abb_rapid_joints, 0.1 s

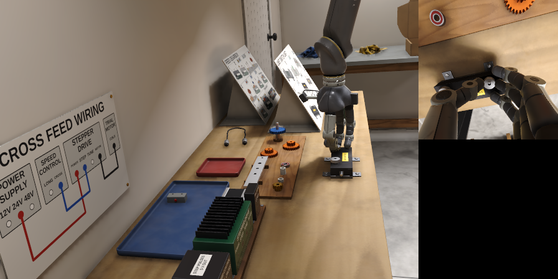R joints 16 41 -4 116 0 26 50, 505 -159 58, 0 0 -100, 13 -99 0, 20, tips 0 -20 175, 30 15 177, 0 23 178, -30 15 177. Torso joints 882. Base. Camera -36 990 520, 64 -70 -32, -76 -64 -11
MoveAbsJ [15.8,41.5,-4.3,116.0,0.2,26.3,50.3], vmax, fine, tool0;
g_MoveTo 20.1;
Set_thumb [0.0,-20.1,174.9];
Set_index [30.3,15.5,176.5];
Set_middle [0.0,23.3,178.4];
Set_ring [-30.3,15.2,176.6];
Set_torso [881.9];
Set_base [0.0,0.0,0.0];

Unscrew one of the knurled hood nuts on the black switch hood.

MoveAbsJ [21.0,41.6,1.4,115.9,-9.4,26.0,31.5], vmax, fine, tool0;
g_MoveTo 5.2;
Set_thumb [0.0,-11.3,171.7];
Set_index [30.3,15.4,176.6];
Set_middle [0.0,15.1,175.9];
Set_ring [-30.3,15.8,176.7];
Set_base [0.1,0.0,0.0];
